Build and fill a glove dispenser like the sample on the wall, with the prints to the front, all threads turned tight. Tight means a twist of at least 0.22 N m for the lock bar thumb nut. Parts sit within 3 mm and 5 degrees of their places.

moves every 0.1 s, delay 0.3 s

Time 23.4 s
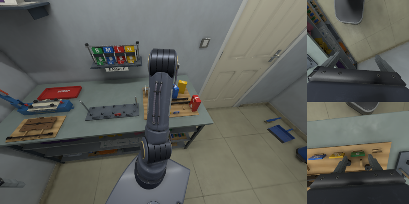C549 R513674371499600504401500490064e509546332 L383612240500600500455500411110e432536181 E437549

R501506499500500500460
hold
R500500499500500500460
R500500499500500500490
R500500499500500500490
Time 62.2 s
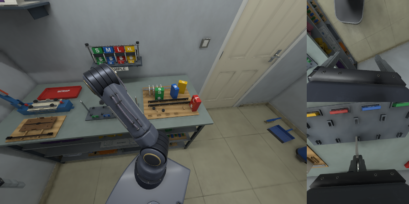C549 R410655391495591541401500489004e455556319 L384612240500600500455500411110e433536181 E437549

R475505484501499501500
R484505490
R493504496
R498502498500500500500
R501500500
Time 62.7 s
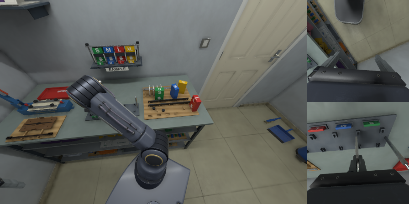C549 R393657381495591542401500489004e445562312 L384612240500600500455500411110e433536181 E437549

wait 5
R502499500
hold
hold
hold
hold
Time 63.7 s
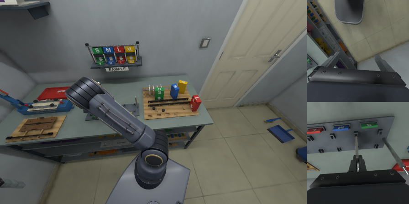C549 R393658381495591542401500489004e445562312 L384612240500600500455500411110e433536181 E437549

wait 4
R500500500499501500500
R500501499499501499500
R501504499
R501507499
R501508500
R501506499
R501502497
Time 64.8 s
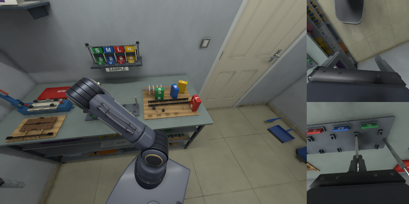C549 R392660381496591541401501489004e444564313 L384612240500600500455500411110e433536181 E437549

R501500496
R501500498498500500500
R501501500497500500500
R501503501496500500500
R500503502495500500500
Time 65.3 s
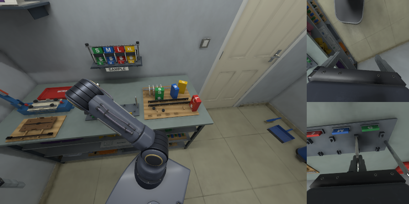C549 R393662380496591541401501489004e443564313 L384612240500600500455500411110e433536181 E437549

R501504502495500500500
R501504502497500500500
R501503501
R500501501
hold
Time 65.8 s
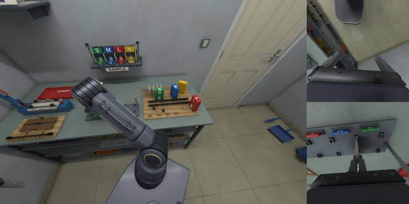C549 R393664381497594533401500490005e444566318 L384612239500600500455500411110e433536181 E437549

R501501500
hold
hold
R501501500500500500511
hold
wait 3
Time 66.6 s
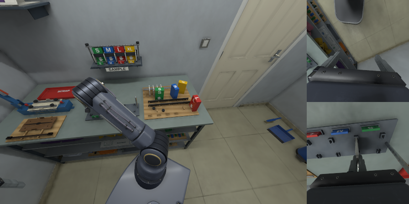C549 R392665382497594534401500490005e444567318 L384612240500600500455500411110e433536181 E437549

hold
R501495499
R501490499
R501481500
R502471501
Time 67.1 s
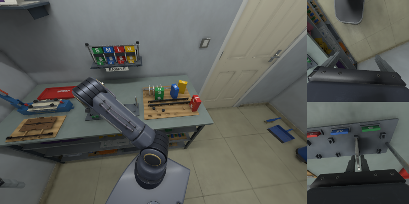C549 R393665382497594533401500490016e444567318 L384612240500600500455500411110e433536181 E437549

R505467505500500500508
R511468510
R519477519
R527487527
R534496532
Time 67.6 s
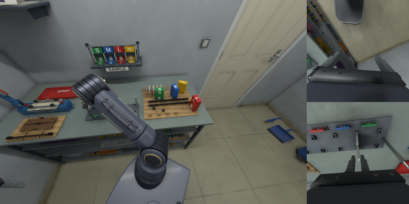C549 R394652383497594533401500490016e449560318 L384612240500600500455500411110e433536181 E437549

R538500534
R540503533
R542503532
R543502529
R545502528
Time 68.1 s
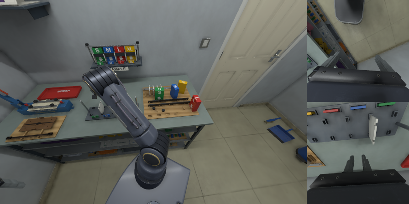C549 R410648399497594533401500490024e459558327 L384612240500600500455500411110e433536181 E437549

R546503525
R546503523
R548502521
R549502518
R550502515
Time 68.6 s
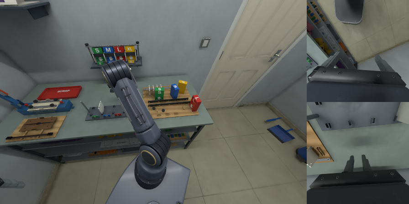C549 R434650415497594533401500490024e471557336 L384612239500600500455500411110e433536181 E437549

R550502513
R551502511
R551502509501500500500
R551502506
R551503504
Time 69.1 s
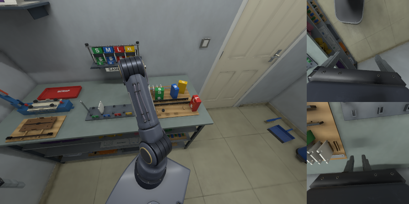C549 R461652424497594533401500490024e485556341 L384612240500600500455500411110e433536181 E437549

R545504502
R537505501
R525505500
R515505499
R506503499
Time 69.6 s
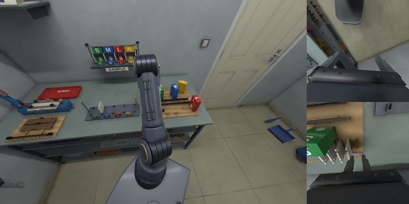C549 R487654427497594534401500490024e497555343 L383612240500600500455500411110e432536181 E437549

hold
hold
hold
hold
hold
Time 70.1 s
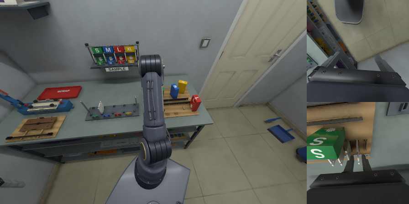C549 R492657427497594534401500490024e498556344 L383612240500600500455500411110e432536181 E437549

R500499498
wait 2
R500501499
R500505498
R501511498
R501516498
R500516499
R500514499500500501476
R501510499
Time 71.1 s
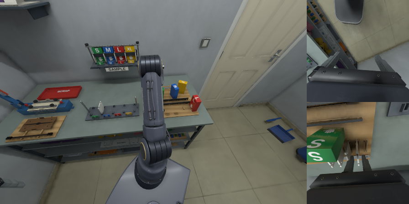C549 R492660427497594534401500490024e498558346 L383612240500600500455500411110e432536181 E437549

R501505498
R500501498
hold
R500499499
hold
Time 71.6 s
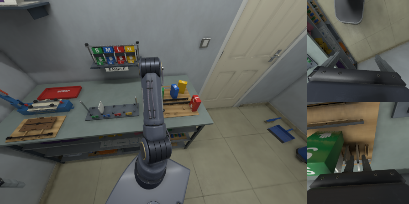C549 R492667427496594534401499490009e498560348 L383612240500600500455500411110e432536181 E437549

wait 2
R500493499
R500486499
R499475498
R496468496
R488467493
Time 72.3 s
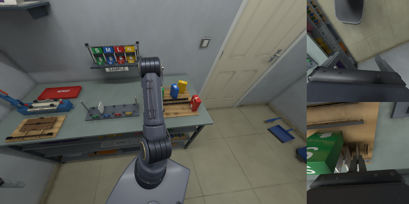C549 R492664427496594534401500490005e498559347 L383612240500600500455500411110e432536181 E437549

R478470489
R467479483501500500500
R459487480
R455492478501500500500
R452493477501500500500
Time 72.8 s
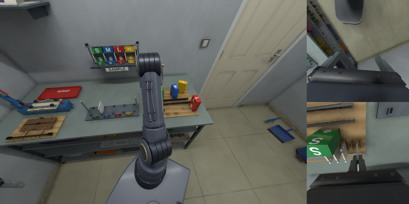C549 R482649423496594534401499490005e496550338 L383612240500600500455500411110e432536181 E437549

R453493477501500500500
R454493477501499500500
R452493476
R453494477501500500500
R453494478
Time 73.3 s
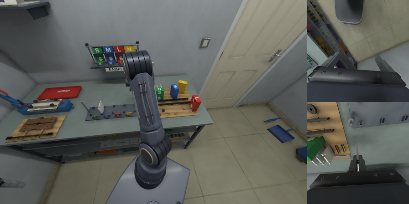C549 R457645411496593536401500489005e486547330 L384612240500600500455500411110e432536181 E437549

R452493477501500500500
R453493477502500501500
R453493476
R454494477501500500500
R453494478501500500500
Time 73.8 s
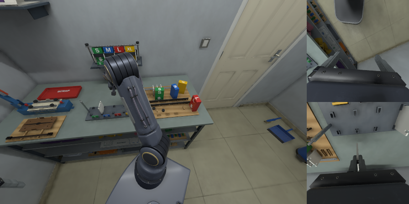C549 R430642399496592538401500489005e473547323 L384612240500600500455500411110e433536181 E437549

R452494477
R452494477501499501500
R453496477
R455500478501500500500
R456508479501500500500
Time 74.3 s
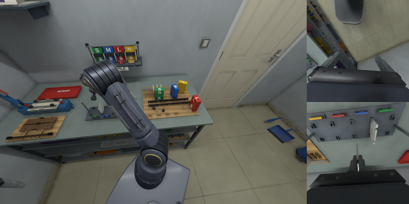C549 R404639387496592540401500489005e459551316 L384612240500600500455500411110e433536181 E437549

R459517481
R464525483501500501500
R466530483
R473529487
R481525491501500500500
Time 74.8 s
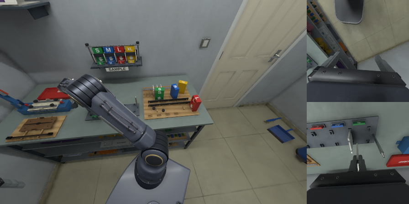C549 R381646376496591541401500489005e444563311 L384612240500600500455500411110e433536181 E437549

R488518494
R495510497
R499504499
hold
hold
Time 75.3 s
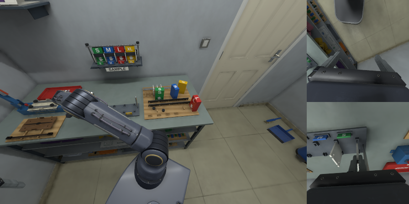C549 R371659371496591542401500489005e435574310 L384612240500600500455500411110e433536181 E437549

hold
hold
R502499500
hold
R502499500
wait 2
R501499500
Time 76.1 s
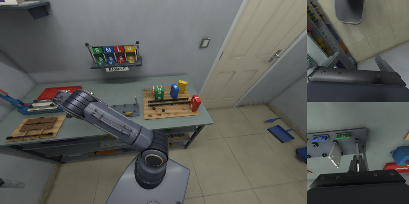C549 R371659372496591542401500489005e435574310 L384612240500600500455500411110e433536181 E437549

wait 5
R501504499
R501508499
R501509499
R501506499
R501503498
R501500497
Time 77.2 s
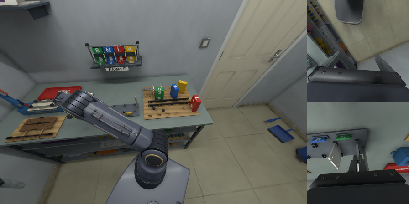C549 R371661371496591542401500489005e434575310 L384612240500600500455500411110e433536181 E437549

R501500497498499501500
R501500500497499500500
R501501502495500500500
R500502503495500500500
R501503502496500500500
